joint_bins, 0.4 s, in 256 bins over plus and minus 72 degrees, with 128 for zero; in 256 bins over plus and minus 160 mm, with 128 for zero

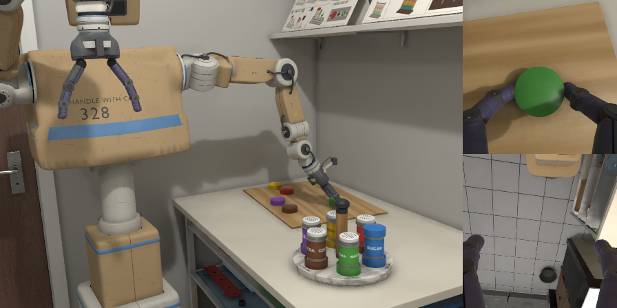R joints 141 -2 -120 69 -85 58 60, 394 -113 468, 0 0 -100, 0 100 0, 126, tips 0 -74 146, 0 74 147. L joints 61 93 -145 87 7 -28 -113, 83 755 34, 17 54 -82, 96 -30 0, 48, tips 0 32 145, 0 -32 146. Torso joints 619. Base. Camera 1365 -340 568, -86 46 -21, 48 88 -4

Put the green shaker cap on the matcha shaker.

128 128 128 127 128 128 127 255 128 128 128 128 128 128 119 137 177 150 87 114 128 67 128 128 128 128 129 127 128 128 128 128
